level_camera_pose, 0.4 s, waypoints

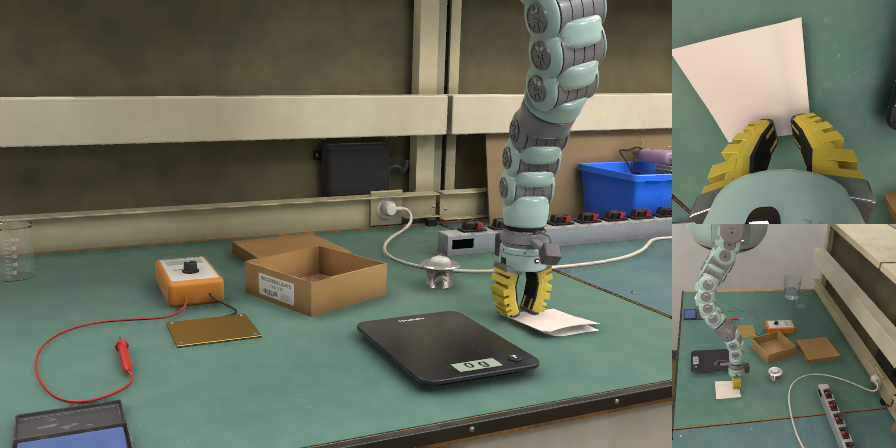R 286 356 1078, 0 100 -1, -94 0 -35, 18. Camera 373, 0 21 98, 100 -1 0
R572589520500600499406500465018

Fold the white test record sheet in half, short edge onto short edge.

R576584510500600499406500466017
